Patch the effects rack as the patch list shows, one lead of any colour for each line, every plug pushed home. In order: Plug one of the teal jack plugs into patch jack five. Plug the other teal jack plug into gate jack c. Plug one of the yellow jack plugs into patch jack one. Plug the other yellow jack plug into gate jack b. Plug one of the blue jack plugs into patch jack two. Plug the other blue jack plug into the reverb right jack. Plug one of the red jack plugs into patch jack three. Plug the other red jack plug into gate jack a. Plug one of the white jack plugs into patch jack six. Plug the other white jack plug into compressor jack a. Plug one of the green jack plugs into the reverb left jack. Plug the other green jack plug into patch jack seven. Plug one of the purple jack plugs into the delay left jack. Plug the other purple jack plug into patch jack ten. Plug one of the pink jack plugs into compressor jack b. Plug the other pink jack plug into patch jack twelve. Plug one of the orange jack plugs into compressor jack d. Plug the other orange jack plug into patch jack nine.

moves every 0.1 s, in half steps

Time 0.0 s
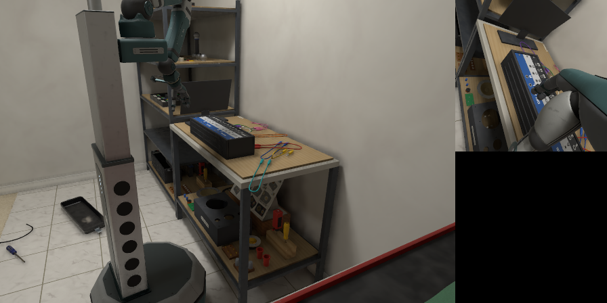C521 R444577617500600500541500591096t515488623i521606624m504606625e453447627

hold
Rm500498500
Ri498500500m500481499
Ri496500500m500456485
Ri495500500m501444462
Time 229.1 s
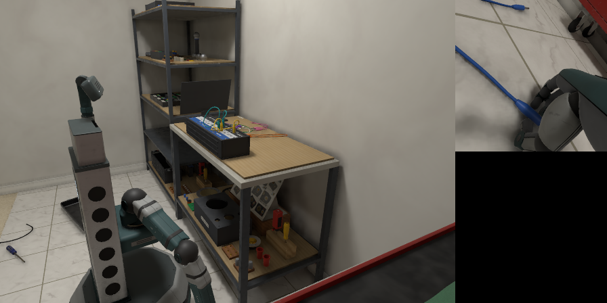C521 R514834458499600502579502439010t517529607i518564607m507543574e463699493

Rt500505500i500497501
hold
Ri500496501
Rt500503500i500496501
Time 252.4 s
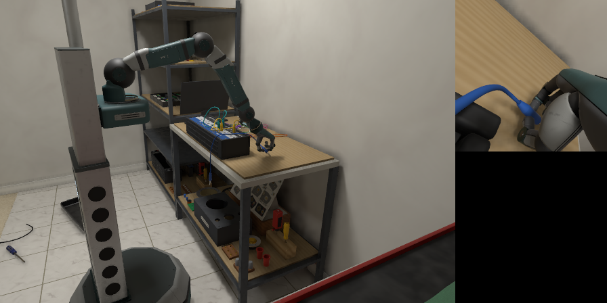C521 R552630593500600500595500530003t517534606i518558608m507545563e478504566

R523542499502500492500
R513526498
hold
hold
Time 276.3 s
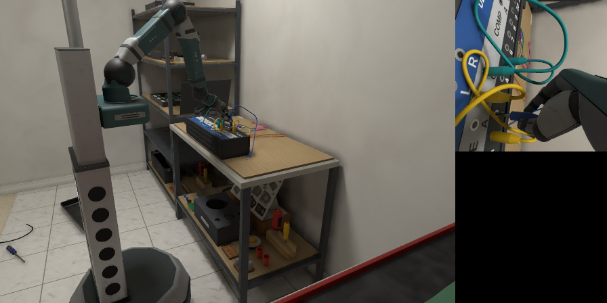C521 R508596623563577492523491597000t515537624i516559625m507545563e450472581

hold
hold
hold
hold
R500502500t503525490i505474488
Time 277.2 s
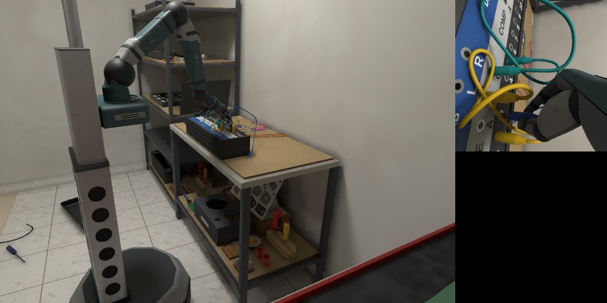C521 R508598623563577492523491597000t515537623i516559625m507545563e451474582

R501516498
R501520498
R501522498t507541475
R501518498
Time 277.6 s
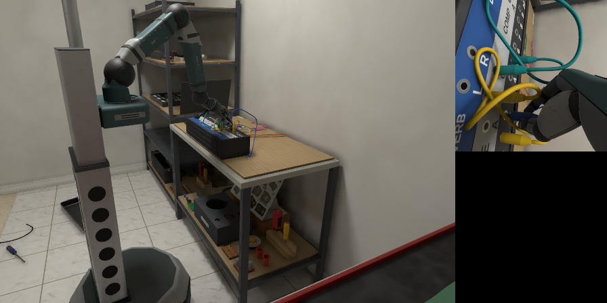C521 R508601623564577492523491597000t514538623i516559625m507545563e453476583

R501520498
R501520498
hold
R501518496
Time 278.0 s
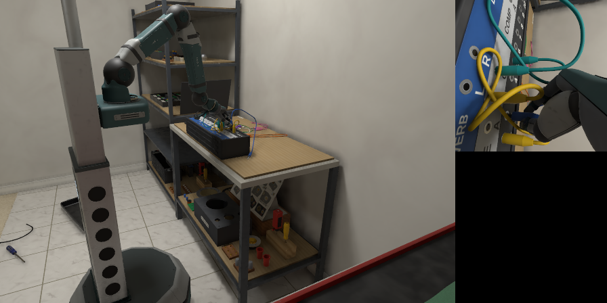C521 R508601623564577493523490597000t512538623i516559625m507545563e453476584

hold
R501516496t509539478i509460476
R501508498t508537480i508462478
R500500500t508535482i508463479
R500500500t506526488i506471486m500500502
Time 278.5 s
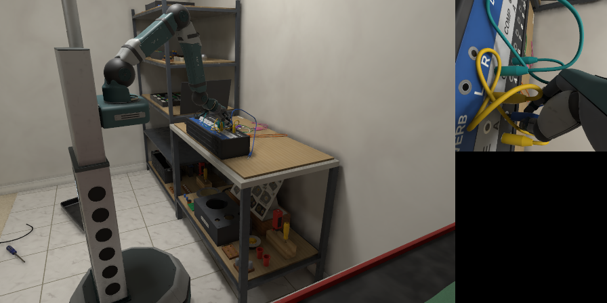C521 R508601623563577493523490597000t513538623i516559625m507545563e453476583

R500500500t504509497i502488496m500500504
Rt502495501i500502500m500497508
Rt502493501i500503500m500499509
Rt502493501i499504501
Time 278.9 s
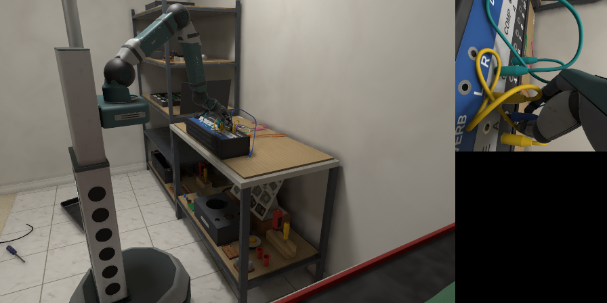C521 R508601623563577492523491597005t515533624i516562625m507543571e452476583

R501498498
R501484498t500499500m500500502
R500468500i500499500
R500458500497500503500
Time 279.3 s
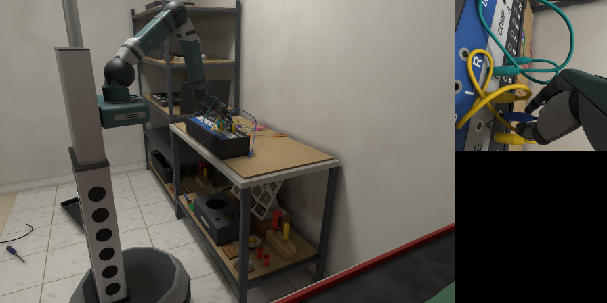C521 R508597623563577492523491597008t515530624i515564626m507543574e451473582

R500458500494500506500
R500474500
R500490500
hold
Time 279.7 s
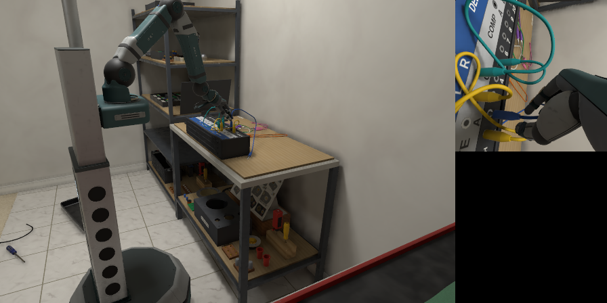C521 R508592623561579490523494597008t515531624i515563626m507543574e447468579

Rt500505500i501493499
hold
Ri501494500
Rt500504500i501496500
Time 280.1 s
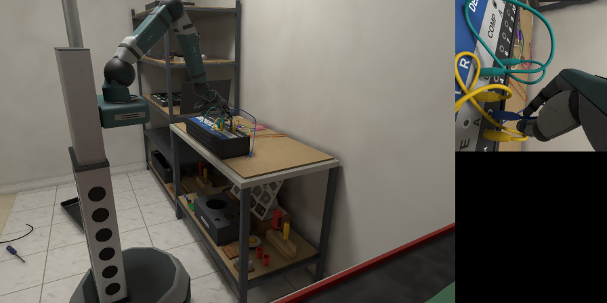C521 R508592623561579490523494597000t515535624i516557626m507543574e447468579

Rt500504500i501496500
Rt500504500i501494500
Rt500504500
Rt500505500i501494499
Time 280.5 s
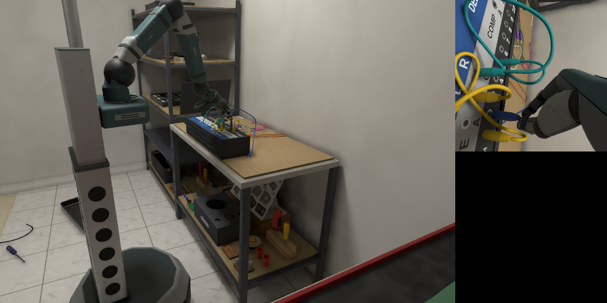C521 R508592623561579490523494597000t515537625i517554626m507543574e447468579

Rt500507499i500498499
Rt500508499
Rt500510497i501491497
Rt502523491i504477491m500500498
Rt504535483i507465482m500500497
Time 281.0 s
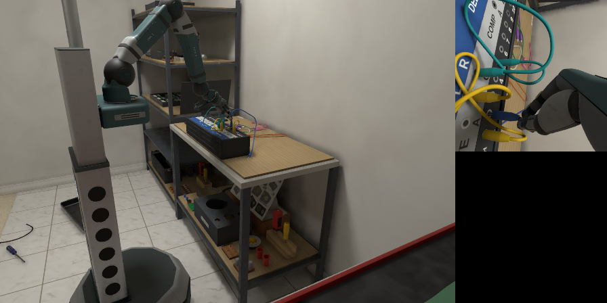C521 R508592623561579490523494597000t515538626i516554626m507543574e447468579

Rt505539479i508462478m500500497
Rm500500497
R503508499m500500497
R503514497m500500497
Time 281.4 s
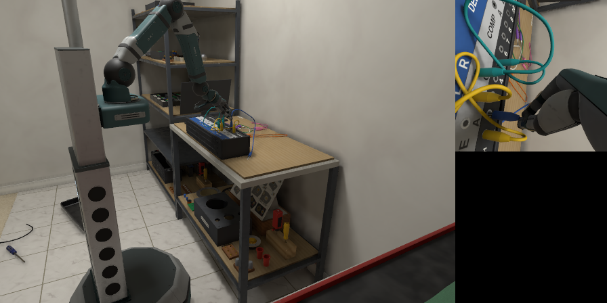C521 R508592623561579491523494597000t515539625i516554626m507543570e447468579

R503520497m500500497
R503524497m500500497
R506526496m500500497
R504530495m500500497
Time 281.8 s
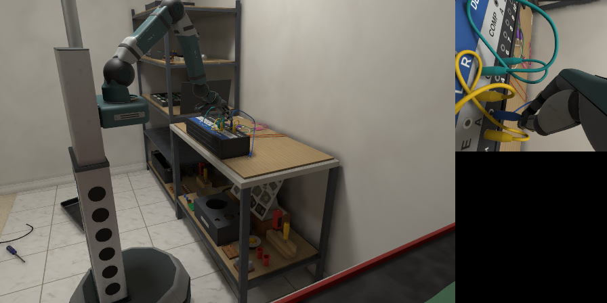C521 R508593623562578491523493597000t515539625i516554626m507543566e448469580

R503534497t505538480
R503538497t504534484i507466482m500501498
R504538495t503529487i506470486
Rt503528488i506472487m500501500
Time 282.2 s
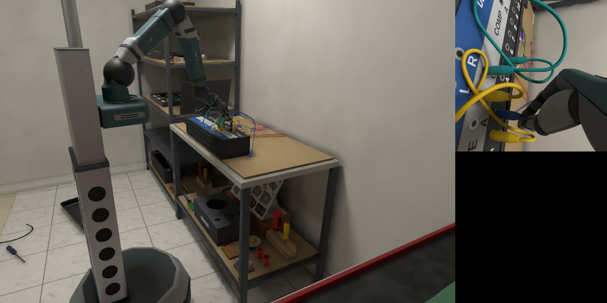C521 R508596623562578491523493597000t515539625i516554626m507544564e450471581

Rt503525490i505474489m500500501
R505522497t503526489i505473488m500500502
Rt503527488i505472487
Rt503528488i505471487
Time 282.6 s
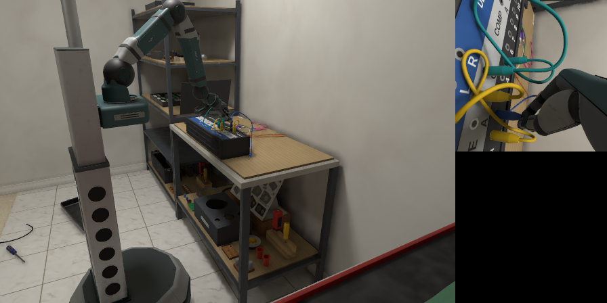C521 R508596623562578491523493597000t515539625i516554626m507544565e450471581

Rt503529487i506470486
R503518497t503530486i506470485
R503512499t503531486i506469485
R501506498
R501506498t502521491i504479491m500500502
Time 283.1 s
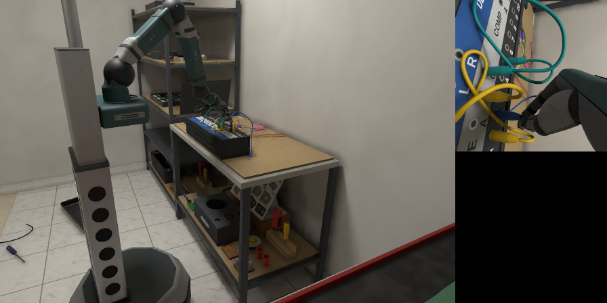C521 R508595623562578491523493597000t515539625i516554626m507544566e449471580

Rt501504497i501497497m500500506
Rt500493499i499508499
Rt500492500i499509499m499500506
Rt500490500i499508499m499499504
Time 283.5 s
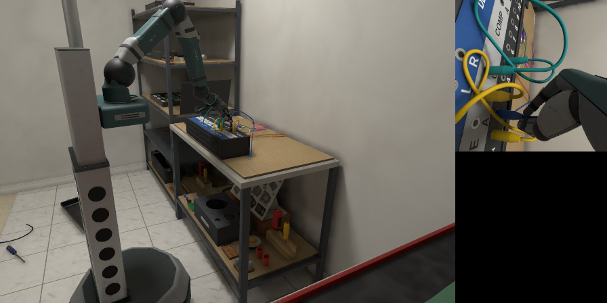C521 R508596623561579490523494597000t515537624i516558625m507544571e449471581

Rt500496500m500500502
Ri500501500m500500501
hold
Ri500499501
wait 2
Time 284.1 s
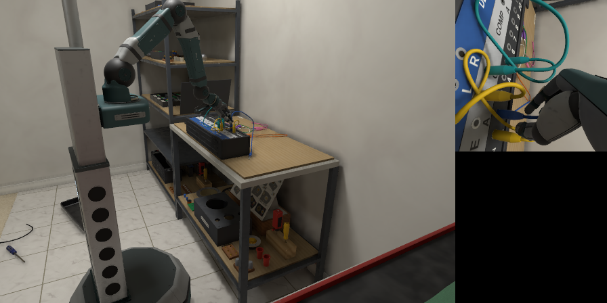C521 R508596623561579490523494597008t515531624i515563626m506544574e450471581

hold
R491468501500498500500
R480434504500496500500
R469410505500494500500
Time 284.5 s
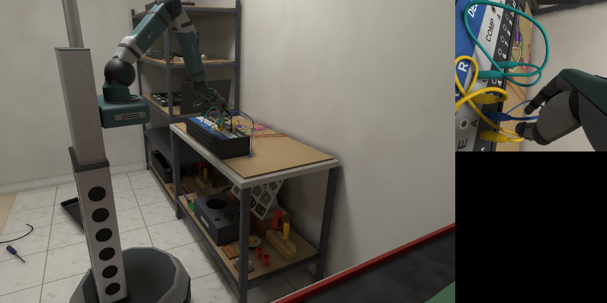C521 R505588623561579491521494598008t515531624i515563626m506544574e445466578

R458412506500494500500t500497500i500503500
R434438510499488502500
R411470509499486504500
R409482490500496515500
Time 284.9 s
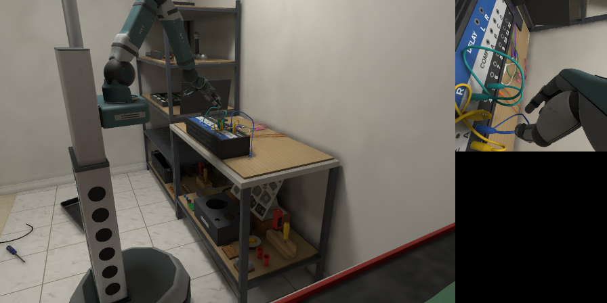C521 R491577625561579495514495599012t515528624i516565626m506544574e432455571

R424480463500510527500
R455472437498528539500
R483470421498544546500
R509474413499556548500
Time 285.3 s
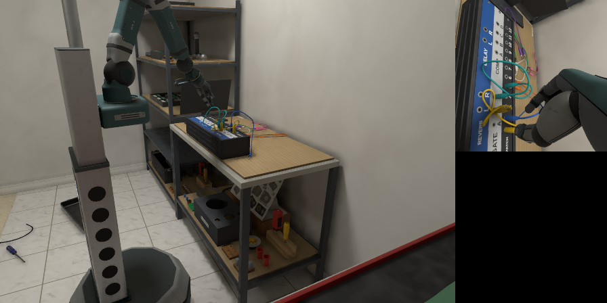C521 R482572611535593485536502593012t515528624i516565626m506544574e421448560

R527480408502562545500
R548492408507568536500
R569502409512570527500
R589514411517572520500
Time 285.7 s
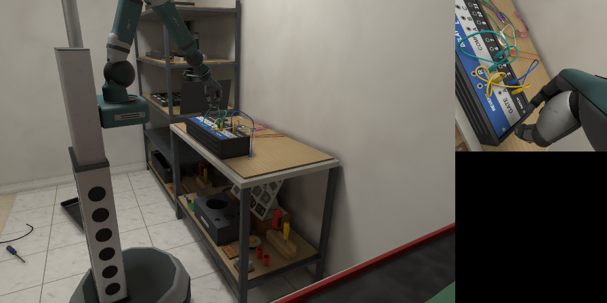C521 R490571594503598482573510568012t515528624i516565626m506544574e421447554

R602524411519572512500
R609534417521568507500
R608540425523564501500
R607552442525558495500
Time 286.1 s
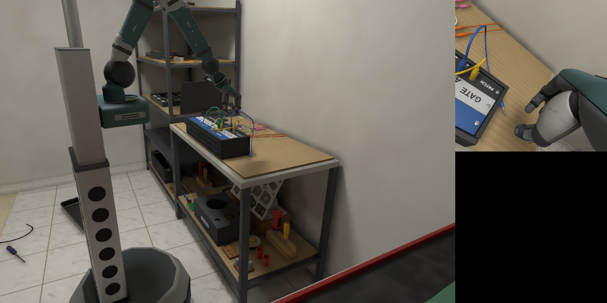C521 R511578581493600499596506529012t515528624i516565626m506544574e435452553

R601562459526550492500
R595566474525542489500
R583562483523534486500
R552540487514520490500
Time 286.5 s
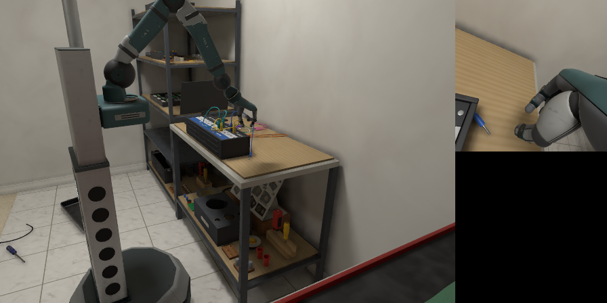C521 R528590578502599516600498503012t515528624i516565626m506544574e453462554

hold
hold
hold
R503502499
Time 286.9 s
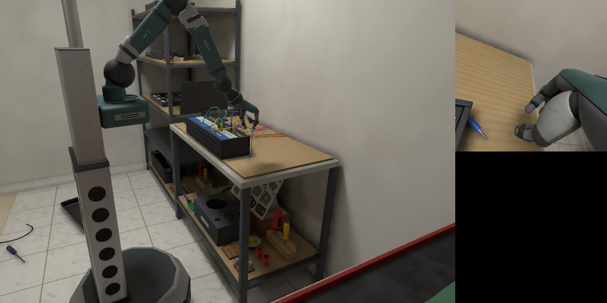C521 R530591577503598517600496501012t515528624i516565626m506544574e455464554

hold
R503502499
R504502499
hold
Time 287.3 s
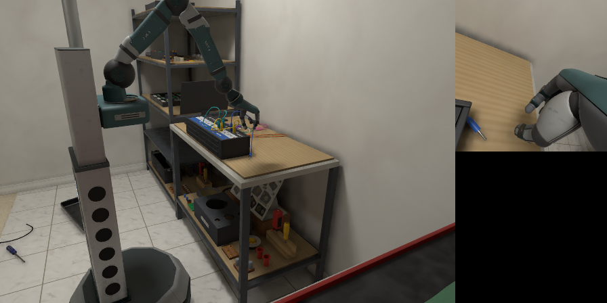C521 R530591577503598517600496501012t515528624i516565626m506544574e456465554

hold
hold
R503528518503500499500t500499500i499501500
R507558536504498499500
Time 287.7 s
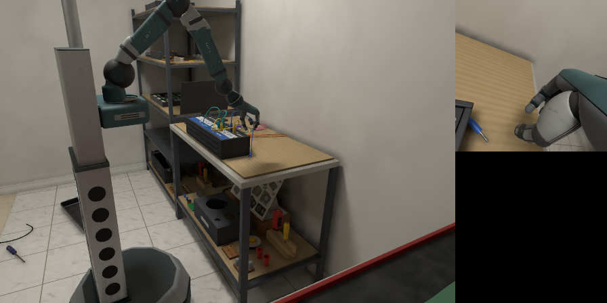C521 R530594579504598518600496501013t515527624i515566626m506544574e457466554

R510574547504496501500
R511572545504496499500i500501500
R507568542504496499500
R507570538
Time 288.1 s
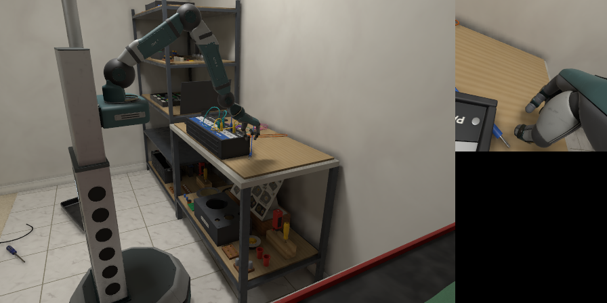C521 R533609588503598521600496504013t515527624i515566626m506544574e466478561

R503570528503498499500
R501570517503498499500
R498564508
R498560506
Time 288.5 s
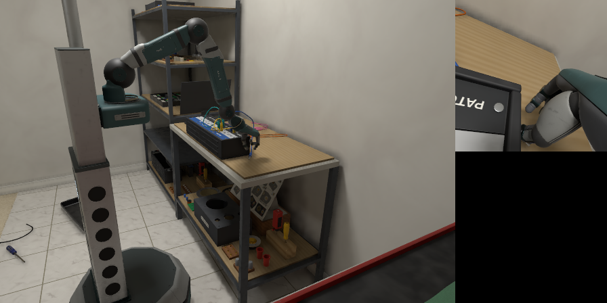C521 R533623591503598522600496505013t515527624i515566626m506544574e473490565

R499554504
R501546504
R499526502
hold
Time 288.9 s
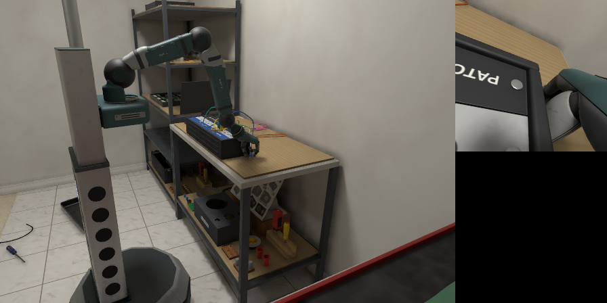C521 R533631592503597522600496505013t515527624i515566626m506544574e476498566

R500500500
hold
Ri500499500
Rt501504500i501495499m500500499
R498502499t501509498i501490497m500500497
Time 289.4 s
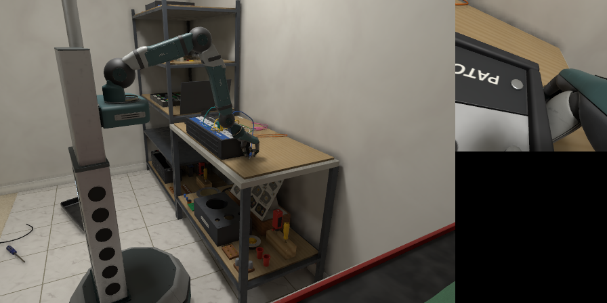C521 R533631592503597522600496505011t515528624i516564625m506544574e476498566

Rt502513497i502487496
Rt501512497i501489497m500500497
Rm500500497
R500500500i501490497m500500497
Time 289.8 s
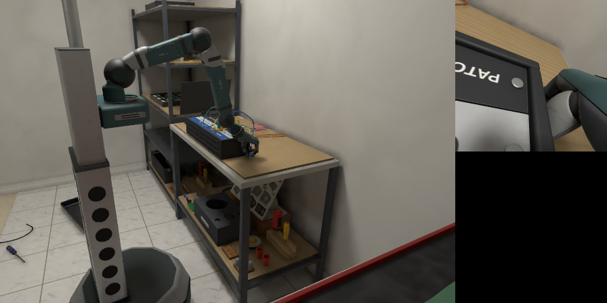C521 R533631592503597522600496505003t516534623i516559624m506544570e476498566

Rt501510497i502489497m500500497
Rm500500497
Rm500500497
Rt500511497i502488496m500500497
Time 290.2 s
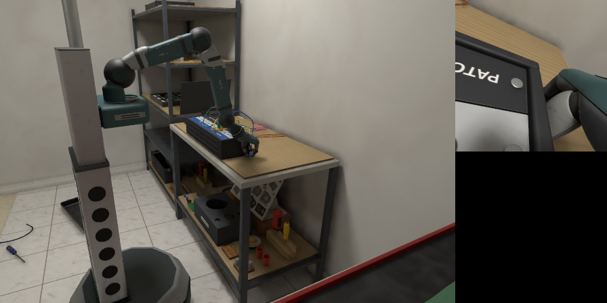C521 R533631592503597522600496505003t516534623i516559625m506544566e476498566

hold
R501496498t500512496i502487495m500500497
R504484493
R509468486500502500500t501513496m500501498
R511452480499504502500i502487495
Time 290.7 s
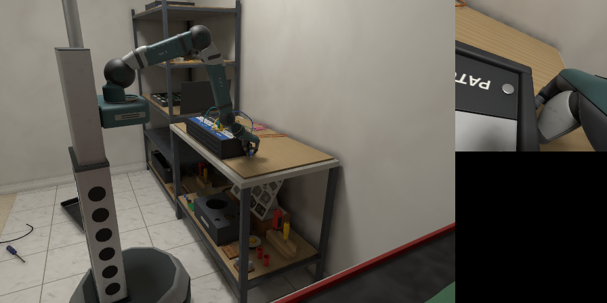C521 R533628591503598522600496505002t515534623i516558624m506544563e475495565

R508442475497502503500
R500436473494502506500
R495430471493500508500
R491422468493500510500
